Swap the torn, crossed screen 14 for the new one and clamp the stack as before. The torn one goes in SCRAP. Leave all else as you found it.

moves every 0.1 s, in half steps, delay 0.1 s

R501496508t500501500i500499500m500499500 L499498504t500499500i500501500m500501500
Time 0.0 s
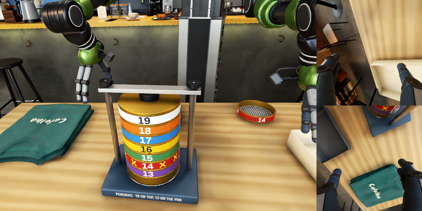C529 R448570405500600500460500408126t500425646i512574647m488574647e464484466 L581570341497588452539545580126t500575645i512426647m488426647e584511440

R499500504496492501500t500509500i500491500m500491500 L492494509499510498500t500491500i500509500m500509500
R495506497490478503500t500512500i500488500m500488500 L481492514500524494500t500488500i500512500m500512500
R493516492485460505500t500511500i500489500m500489500 L466484524503546489500t500489500i500511500m500511500
R488520483482442508500t500510499i500490499m500490499 L452478534503564484500t500489500i500511500m500511500
R486520481482430510500t500511500i500489500m500489500 L441470544505578482500t500489500i500511500m500511500
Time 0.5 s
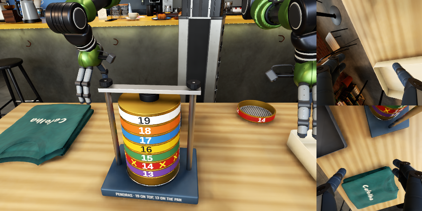C529 R447573402499600494475494403106t500438646i512561647m488561647e466486468 L577568343492588454555542572107t500563646i512439647m488439647e583512442

R486516481482422510500t500511500i500489500m500489500 L436466550506584479500t500489500i500511500m500511500
R490506489489418510500t500512500i500488500m500488500 L432462556507588477500t500489500i500511500m500511500
R494494494495416510500t500511500i500489500m500489500 L431458560509588474500t500489500i500511500m500511500
R498478501499414511500t500511500i500489500m500489500 L430454564506586473500t500489500i500511500m500511500
R501466510504416511500t500511500i500489500m500489500 L431452566506586473500t500489500i500511500m500511500
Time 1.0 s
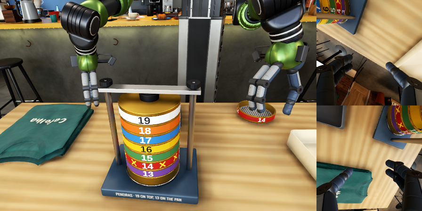C529 R444575398499599484537485408072t500455646i512544647m488544647e471496473 L562560355482593468594526522073t500546646i512455647m488455647e578518451

R506454519506416513500t500505500i500496500m500496500 L431452566503586472500t500496500i500503500m500503500
R510446524508416512500t500518496i500486498m500486498 L433450566500588473500t500483497i500513498m500513498
R513440527508416512500t500505499i500496499m500496499 L433452566497588472500t500495499i500504499m500504499
R514436531506416513500t500517496i500486497m500486497 L433450566495586472500t500482495i500515497m500515497
R517434534504416513500t500494502i500503501m500503501 L431450566493586473500t500505501i500498501m500498501
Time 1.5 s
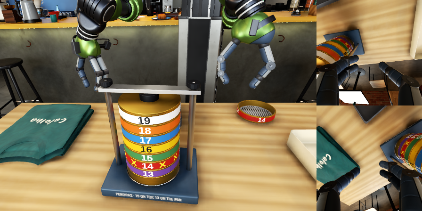C529 R446564402500599488586494450044t500470644i512531646m488531646e477509483 L546550369485597480590505457046t500531644i512468646m488468646e573523462

R520432538502416514500 L432450568490586474500
R523430539500416515500t500490502 L430448569488586475500
R525430540497416518500 L430448571484586476500
R530432543495418518500 L430448571482586476500
R535432543494418521500i500501500m500501500 L433448572481586479500
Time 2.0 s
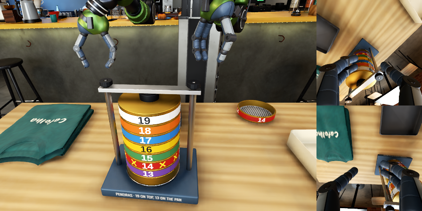C529 R450548409496599487599506513052t500465646i512533647m488533647e482521498 L531538384492597478543484411052t500535645i512466647m488466647e571528473

R539432544492418521500 L433448572479584480500
R545432542491418524500 L435450571477582482500
R549432543490422526500 L442458563480572483500
R553434542490428528500 L455466550484556488500
R551442536492438528500 L472478532489536493500
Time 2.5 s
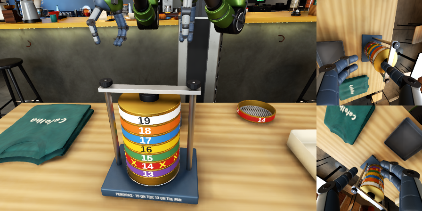C529 R460533419489596476570525567052t500465646i512534647m488534647e486529515 L516528399491594468481467408052t500535645i512466647m488466647e573531484

R545454528493452525500 L488488516
R531472519495470518500
R518486509
hold
R501498502
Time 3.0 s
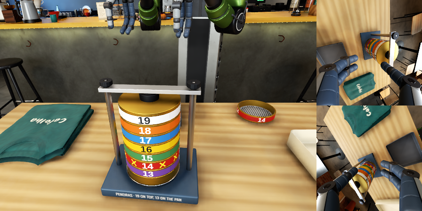C529 R467525423482593468545536582053t500465646i512534647m488534647e488532524 L514526402489593466470464412052t500535645i512466647m488466647e574532486

hold
hold
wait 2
R503498503 L502498506
hold
hold
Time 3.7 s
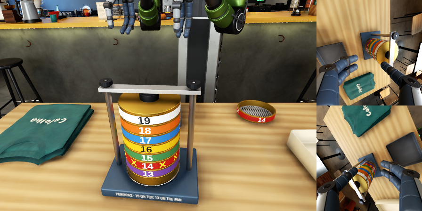C529 R467525423483593468545536582053t500465646i512534647m488534647e488532524 L514526402489593466470464411052t500535645i512466647m488466647e574532486

R501498504
hold
hold
B501499501
B507496506
B517490516
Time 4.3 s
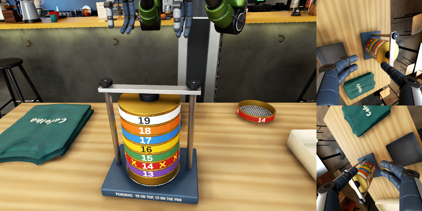C529 R467525423483593468545536582053t500465646i512534647m488534647e488532524 L514525402489593466471464411052t500535645i512466647m488466647e574532486

B529483527
B539477536
B546474542
B550472545
B551471546
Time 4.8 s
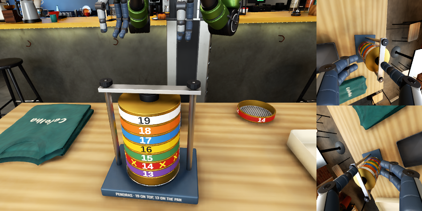C529 R465525400487593466534536587053t500465646i512534647m488534647e475532506 L514525385493593465482464408052t500535645i512466647m488466647e564532477

B549473545
B544476541
B536480534
B526485525
B515491515
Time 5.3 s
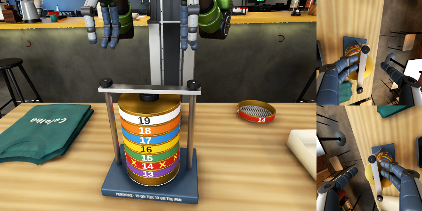C529 R466526371492593465521536591053t500465646i512534647m488534647e460532477 L517526364499593464496464407052t500535645i512466647m488466647e553532463

hold
hold
hold
hold
hold
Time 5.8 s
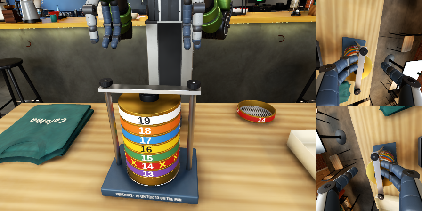C529 R468525370492593464519537591053t500465646i512534647m488534647e458532472 L518525364499593464497464407052t500535645i512466647m488466647e551532461

hold
hold
hold
hold
hold
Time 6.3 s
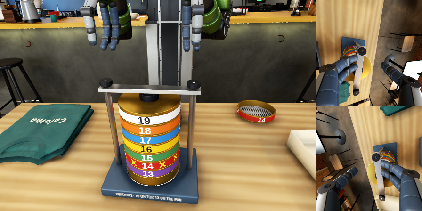C529 R467525369493593465519536591053t500465646i512534647m488534647e458532472 L518526362499593464497464407052t500535645i512466647m488466647e551532460

hold
hold
R500530496 L500530498
R500562494 L500560498
R500588496 L500588500500502500500
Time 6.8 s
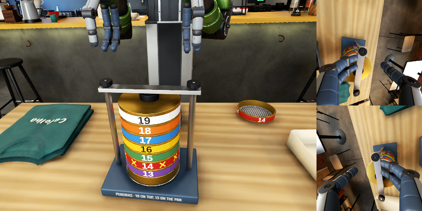C529 R467528369493593465519536591053t500465646i512534647m488534647e458532472 L518528362499593464498464407052t500535645i512466647m488466647e551532461

R502594502500500500500 L502594504
R502590504 L502588504
R502576504 L502576504
R506552506 L504552506
R510530510 L510530510
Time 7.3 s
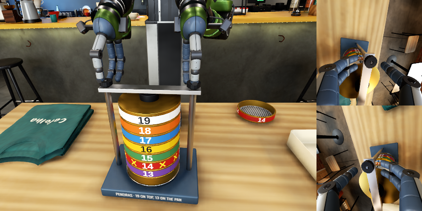C529 R468547368493593465519536591053t500465646i512534647m488534647e455534481 L518547362499593464497464407052t500535645i512466647m488466647e556534469

R522512520 L522512520
R528504528 L530502528
R527500538 L529500538
R517498544t500503500 L519498544t500497500
R501496546t500506500 L501498546t500495500
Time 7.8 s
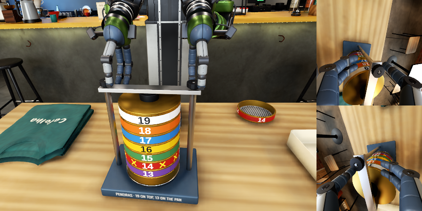C529 R473550373493593465519536591058t500460646i512534647m488534647e455534485 L523550367499593464497464407057t500540646i512466647m488466647e559534476

R487498544t500508499 L487498544t500493499
R480498532t500508499 L480496532t500492499
Rt500505499 Lt500493499
hold
hold
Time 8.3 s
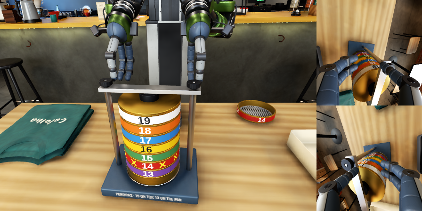C529 R472550379493593464518536591049t500468645i512534647m488534647e453535492 L522550374499593464497464407049t500532645i512466647m488466647e562535481

Rt500499500 Lt500501500
Rt500497501 Lt500503501
Rt500496501 Lt500505501
R492498502t500495501 L490500502t500506501
R476500504t500494501 L476500502t500507501
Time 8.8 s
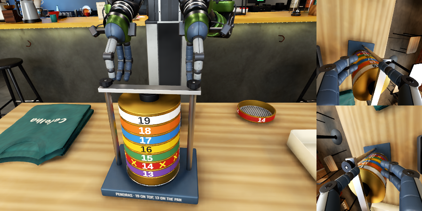C529 R471550379493593465519536591048t500469645i512534647m488534647e453535492 L522550374499593464497464407047t500530645i512466647m488466647e562535481

R464500499t500494501 L464500497t500508501
R460500487t500493501 L460500485
R466500471t500491501 L466500471t500509501
R479500458t500489501 L479500458t500511502
R499502452t500486502 L497500452t500514502
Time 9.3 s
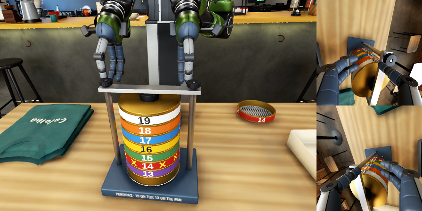C529 R465550379492593465519536591045t500472644i512534647m488534647e453535492 L515550372499593464497464407045t500528644i512466647m488466647e560535477

R521502454t500484502 L521500454t500515502
R541500465t500485501 L539502467t500513501
R552498487 L552500489
R546496513t500500499 L544498513t500500499
R528494534t500507500 L528494534t500493499
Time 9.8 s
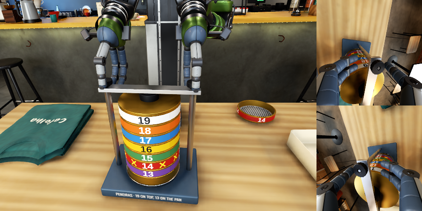C529 R470551370493593465519536591061t500456646i512534647m488534647e455534485 L520551365499594465497465406061t500544646i512466647m488466647e558534474

R509496542t500508500 L509496542t500492499
R491498540t500508500 L493496540t500492500
R474502534t500509499 L474498534t500491500
R458502527t500509499 L458498525t500490499
R446504513t500507499 L448500509t500493499
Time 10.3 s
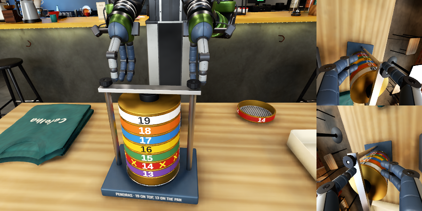C529 R473549378493593464517537591054t500463645i512534647m488534647e453535490 L524550372499593464498464407053t500537646i512466647m488466647e562535480

R442506493 L442502491
R456506473 L456502471
R481502458t500496501 L479500460t500504501
R507502456t500493502 L507500458t500506501
R527500464t500492502 L527500466t500507501
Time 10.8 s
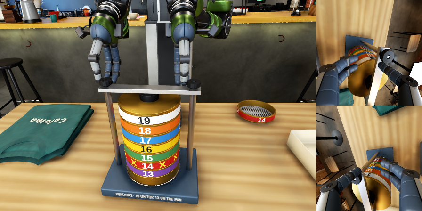C529 R463550376493593465520536591045t500472644i512534647m488534647e453535491 L513550369499593464496464407046t500529645i512466647m488466647e558534475

R542498477t500491502 L542500479t500508501
R552498495 L552500495t500507501
R548496515 L548498515t500501500
R537496533t500503499 L535496533t500497500
R515496544t500505499 L515496544t500495499
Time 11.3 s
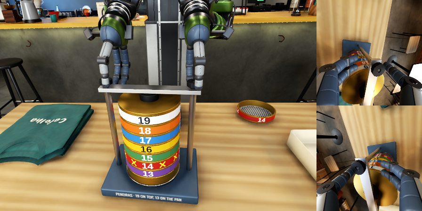C529 R471550372492593465519536591059t500458647i512534647m488534647e455534485 L522550366499593464496464407058t500541646i512466647m488466647e559534475

R493496546t500507499 L495496546t500493499
R473498538t500509499 L475498538t500492499
R456498525t500508499 L456498525t500492499
R446502507t500504499 L448500507t500495500
R450504487 L446502487
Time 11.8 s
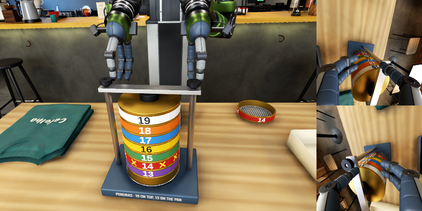C529 R471549380493593464518536591048t500469645i512534647m488534647e453535492 L521550374499593464498464407048t500531645i512466647m488466647e562535480

R466504470t500498500 L464502469
R485502458t500495501 L485502458t500505501
R507500458t500492502 L509502458t500507501
R527498464t500491502 L527500466t500509501
R544498477t500490502 L542500479t500510501
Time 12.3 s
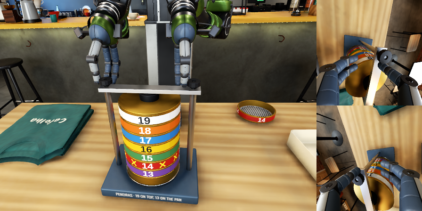C529 R463550374492593465520536591048t500469645i512534647m488534647e453534489 L513550368499593464496464407046t500529645i512466647m488466647e558534474

R554498493t500494501 L554500495t500508501
R550496515 L550498517
R535496533t500503499 L535496535t500498500
R513496544t500505499 L513496544t500496500
R491498544t500507499 L491496544t500494499
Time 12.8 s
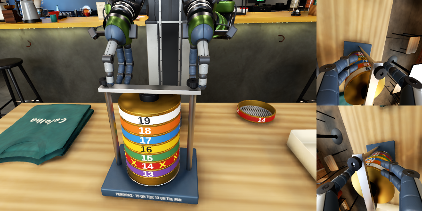C529 R473550374492593465519536591060t500457646i512534647m488534647e455534486 L524550368499593464497464407059t500542646i512466647m488466647e560534476

R470498536t500508499 L470498534t500493499
R454500523t500507499 L456498523t500492499
R446502505t500504500 L448500505t500494500
R448504485 L444502487t500498500
R464504469t500497501 L462502467
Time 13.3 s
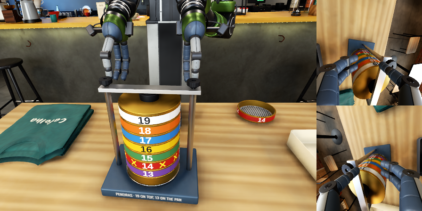C529 R468550380493593465518536591047t500470644i512534647m488534647e453535493 L518550374499593464498464407047t500530645i512466647m488466647e561535479

R487502458t500494501 L485502458t500505501
R511500458t500492501 L511502458t500507501
R531498463t500491501 L531502465t500509501
R546498479t500491501 L544500481t500509501
R554496497 L554500499t500507501
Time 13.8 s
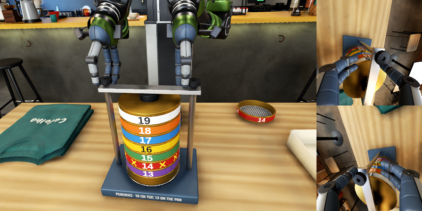C529 R464550372493593465520536591055t500462646i512534647m488534647e454534487 L515550366499593464496464407053t500536645i512466647m488466647e557534473

R546496519 L546498519
R531494536t500504500 L531496536t500497500
R509496544t500505500 L509496544t500495500
R487498542t500506500 L489496544t500493500
R468500532t500505499 L470498534t500492499
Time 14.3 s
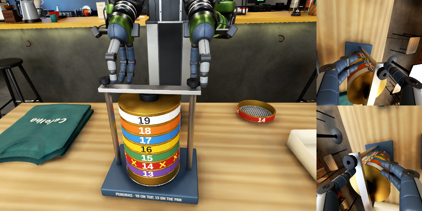C529 R474550376493593465519536591055t500462646i512534647m488534647e454534488 L524550370499593464497464407059t500542646i512466647m488466647e561535478

R454502517t500503500 L454500519t500492499
R452502499t500499500 L446502501t500494499
R458502481 L452502481
R473502466t500495501 L471500466t500503501
R493500456t500494501 L493500458t500505501
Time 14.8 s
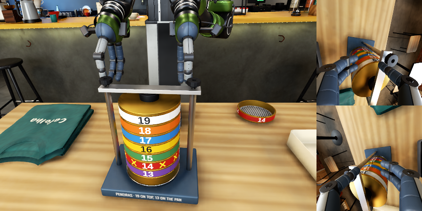C529 R464550379493593465519536591047t500470645i512534647m488534647e453535493 L515550372499593464497464407046t500529644i512466647m488466647e560535478

R511500456t500494501 L511500458t500506501
R525498462t500494501 L523500464t500506501
R528498472t500498500 L528500472t500504500
R520496482 L522498484
R510496490t500501500 L510498492
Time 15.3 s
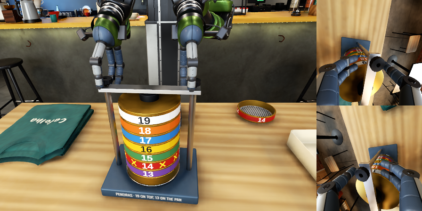C529 R467550369493593465519536591055t500462646i512534647m488534647e454534485 L517550363499594465497465407054t500537646i512466647m488466647e557534472

Rt500502500 Lt500499500
hold
L498498500t500498500
Lt500499500
hold
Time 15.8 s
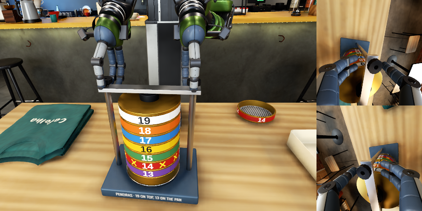C529 R467550368493593465519536591053t500464646i512534647m488534647e455534483 L518550363499593464497464407053t500536646i512466647m488466647e557534471

hold
R500494502510504498500 L502494500510496500500
R498490500522506494500t500505500i500496500m500496500 L502490498522492502500t500496500i500504500m500504500
R496488494530508492500i500495500m500495500 L500488494530490502500t500495500i500505500m500505500
R496488492532510492500t500506500i500495500m500495500 L500488492532488502500t500495500i500505500m500505500
